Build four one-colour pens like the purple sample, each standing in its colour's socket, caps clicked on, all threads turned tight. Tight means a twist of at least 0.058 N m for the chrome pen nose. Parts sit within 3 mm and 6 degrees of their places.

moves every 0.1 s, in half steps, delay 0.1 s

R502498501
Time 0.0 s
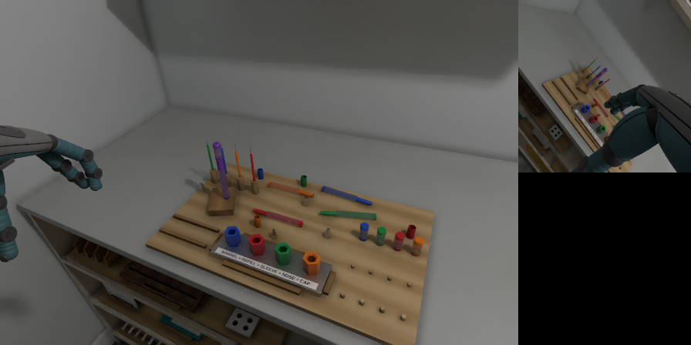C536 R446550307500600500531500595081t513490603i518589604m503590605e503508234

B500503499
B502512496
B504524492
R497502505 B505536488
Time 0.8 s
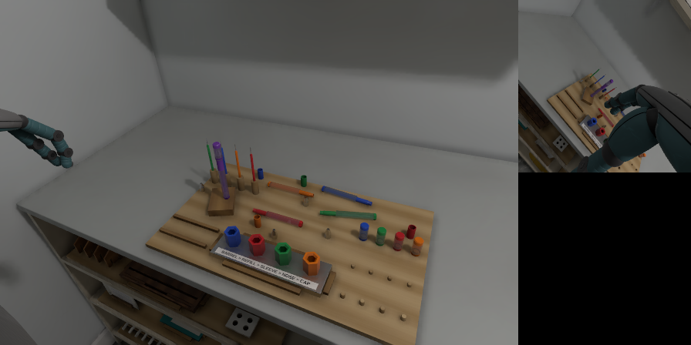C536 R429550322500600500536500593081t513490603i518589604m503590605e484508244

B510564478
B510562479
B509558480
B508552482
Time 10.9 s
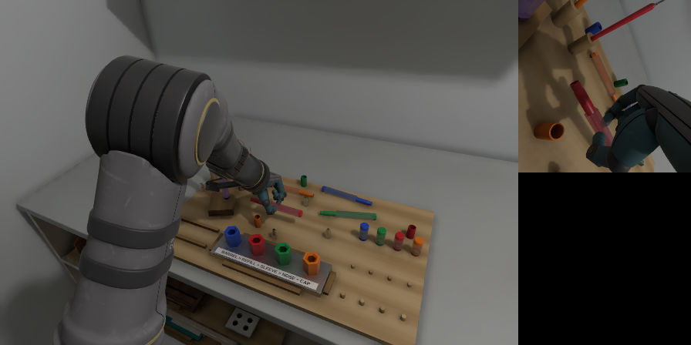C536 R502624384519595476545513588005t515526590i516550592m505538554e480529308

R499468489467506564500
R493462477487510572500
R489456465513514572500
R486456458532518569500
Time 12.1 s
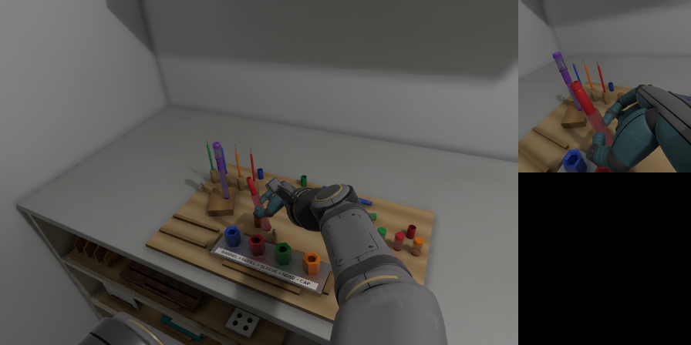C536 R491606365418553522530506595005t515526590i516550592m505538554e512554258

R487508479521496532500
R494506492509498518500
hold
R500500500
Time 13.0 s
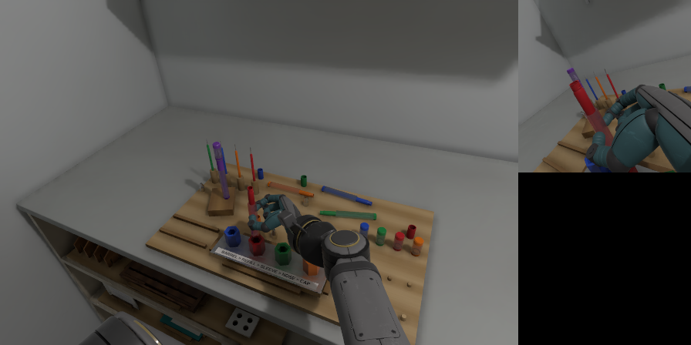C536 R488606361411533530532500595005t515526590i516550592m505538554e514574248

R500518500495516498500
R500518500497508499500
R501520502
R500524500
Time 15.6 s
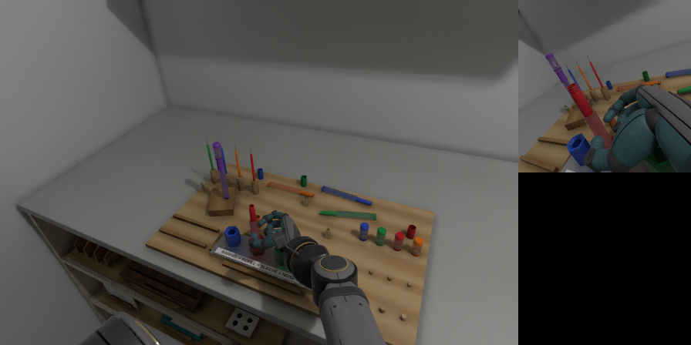C536 R489616361414536537541502591013t514522590i515557592m505536562e512576245

R562488525481492453500
R574494537477490440500
R581498545473488433500
R584502547473488428500
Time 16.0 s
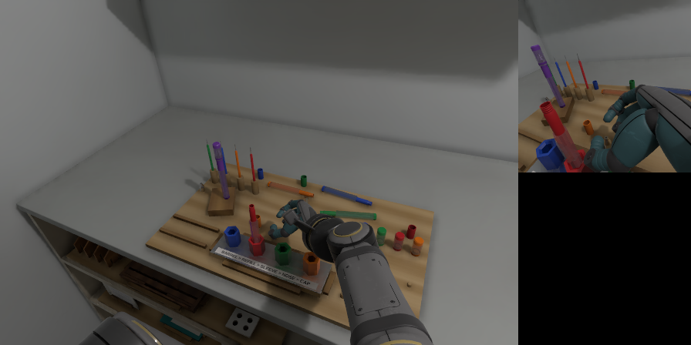C536 R501614364426560529537502593013t514522590i515557592m505536562e513560254

R582508548476490425500
R581512546478490424500
R580514547479490426500
R581518546479488426500
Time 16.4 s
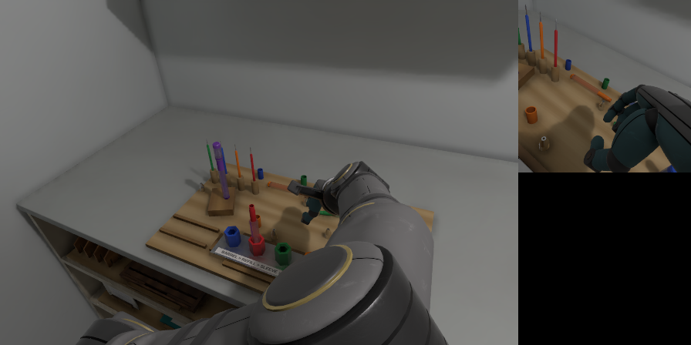C536 R517617372461591511531501595013t514522590i515557592m505536562e508543273

R579522546480488425500
R577528542482490424500
R565528537486492431500
R550528529490492445500
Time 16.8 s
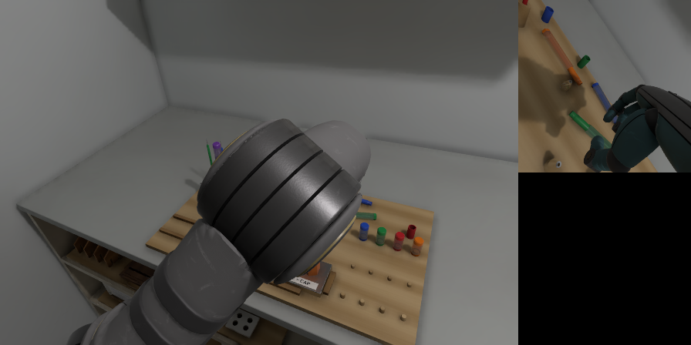C536 R535622381513599496523501597013t514522590i515557592m505536562e497534298

R531522518493494463500
hold
R506506499499500494500
hold
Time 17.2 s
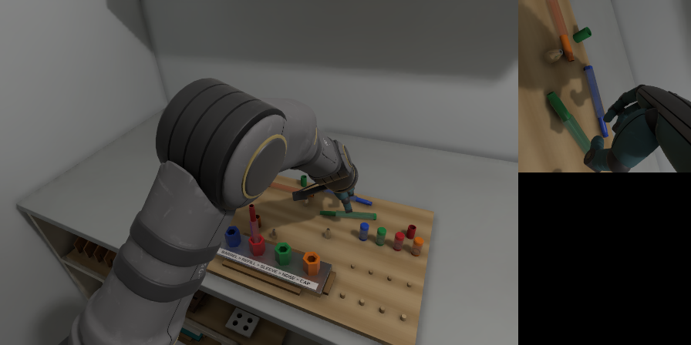C536 R541625384533594493520500598013t514522590i515557592m505536562e491534307

hold
hold
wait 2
R501502497
hold
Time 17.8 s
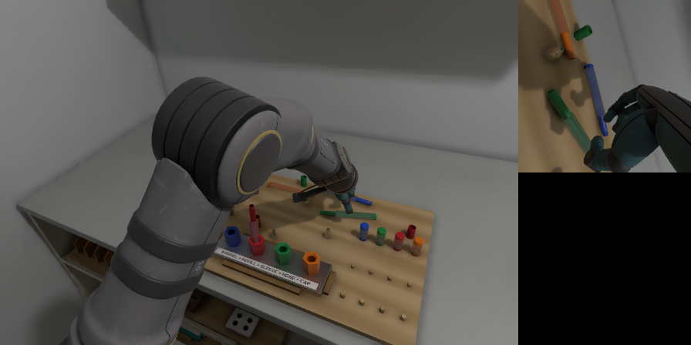C536 R541625384534594493520500598013t514522590i515557592m505536562e490533307

hold
hold
R501518497
R502536495
R502546495498500501500
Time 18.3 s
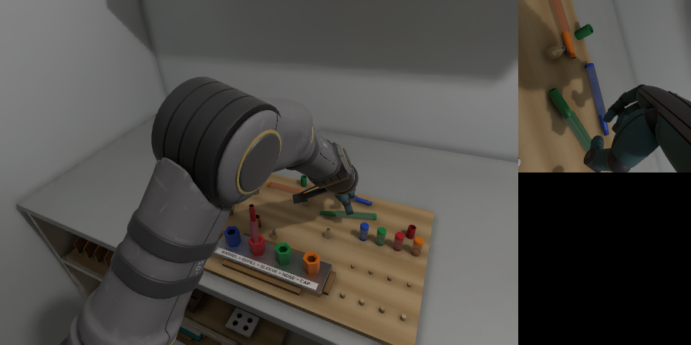C536 R541626384534594493520500598013t514522590i515557592m505536562e490534308

R501544497
R500528500
hold
hold
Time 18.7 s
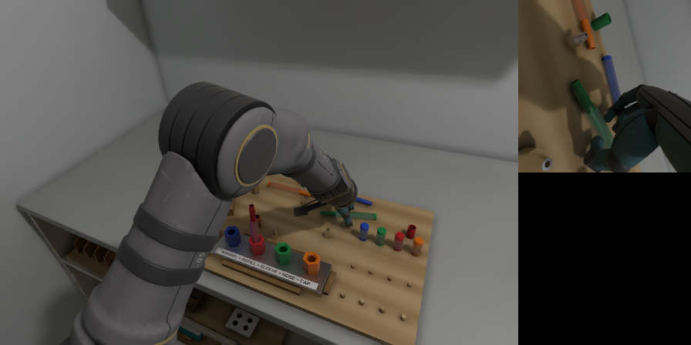C536 R541634383533594493520501598013t514522590i515557592m505536562e489536313

hold
Rt500505500i500495500
hold
Ri500495500
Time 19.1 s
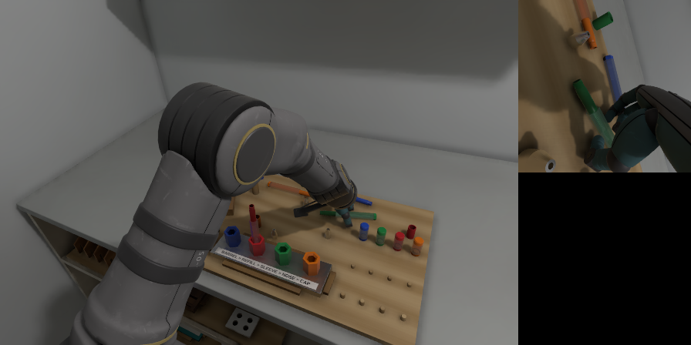C536 R541634383534594493520501598010t514523590i515556592m505536562e489536313

Ri500495500
Ri500495500
Rt500497499i500499499
Rt500500499i500497498m500500499
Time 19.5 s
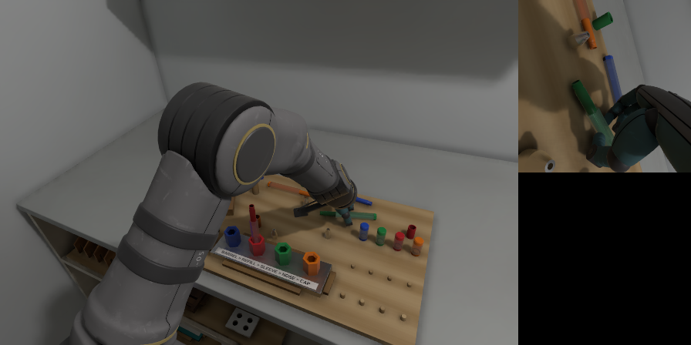C536 R541634383534594493520501598005t514526591i515551593m505536562e489536313

R502500499t501502498i501497497m500500497
R502492499t501504499i501496498
R500476500m500500497
R500464500m500500497
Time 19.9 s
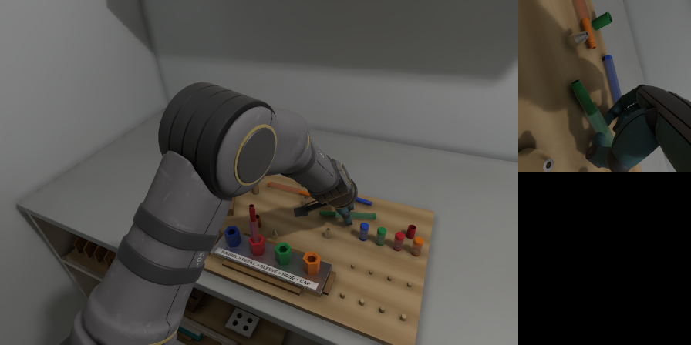C536 R542633383533594493520500598005t515525590i516550590m505536559e489536312

R500458500t500504499i500497500
R502466499m500500497
R500480500
Ri501496499m500500497
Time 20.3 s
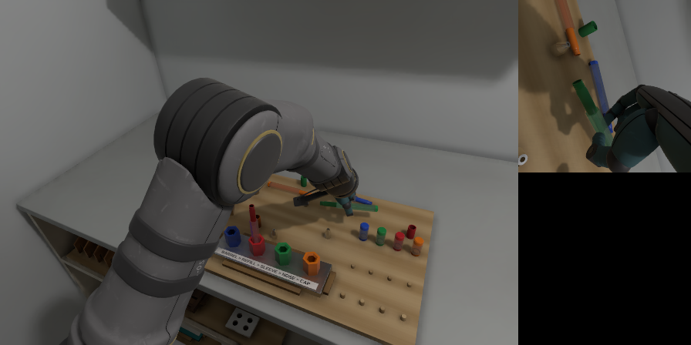C536 R542627383534594493520501598004t515526590i515549591m505536556e490534308

Rt500505498
hold
Ri500496498m500501499
R497494495502500508500
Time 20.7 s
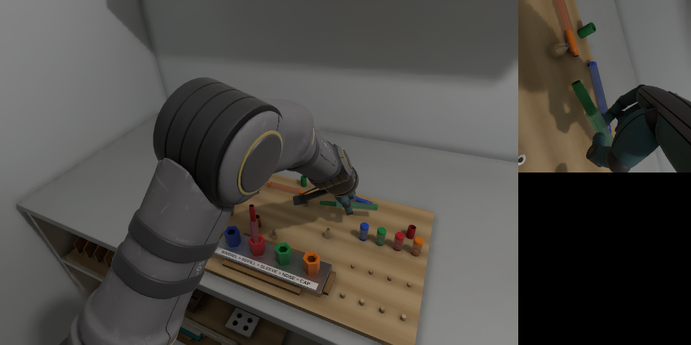C536 R541626383534594493520501598004t514526590i516549592m505536554e490534307

R487480487505502524500
R473468473510502542500
R458456461514502560500
R445452454517502570500
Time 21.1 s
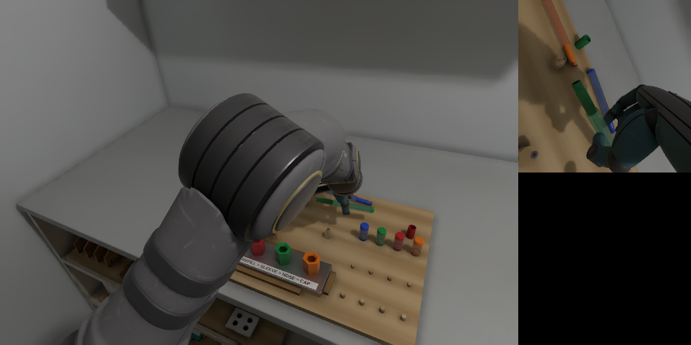C536 R537623380516599496521501598004t514526590i515549591m505537553e497534298

R442450451518502576500
R436456449519502578500
R436460447520502580500
R435464445520502580500
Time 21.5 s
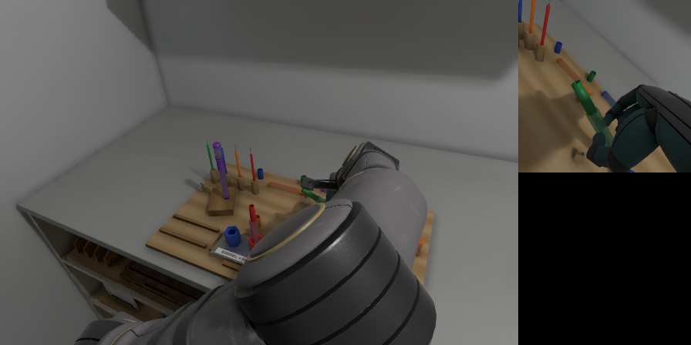C536 R523613370464593509523500597004t514526590i515549591m505537553e509544271

R433468446520502580500e527582406
R431474447521502579500e519586412
R431480447521502577500e509586419
R436486452520502571500e501582430
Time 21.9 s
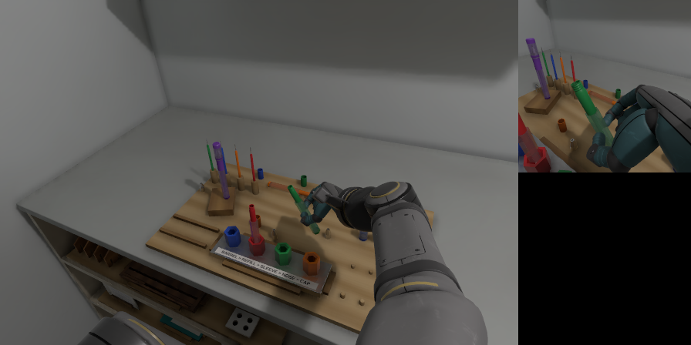C536 R511608361428567519525499597004t514526590i515549591m505537553e512555258

R446496460515500557500e497574445
R464504473509500540500
R482506487504500522500
hold
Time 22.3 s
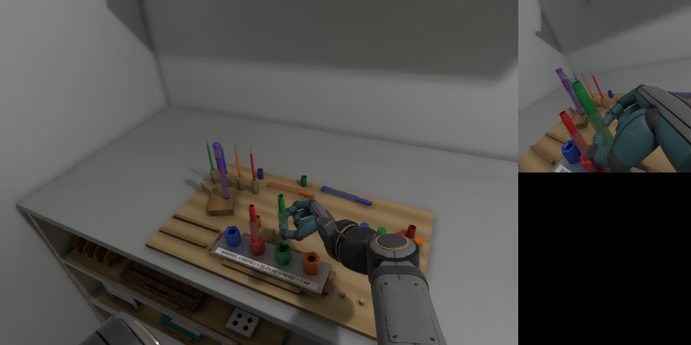C536 R501606354411538525526499596004t514526590i515549591m505537553e512568247

R498500501
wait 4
R501500502
hold
hold
R499500503
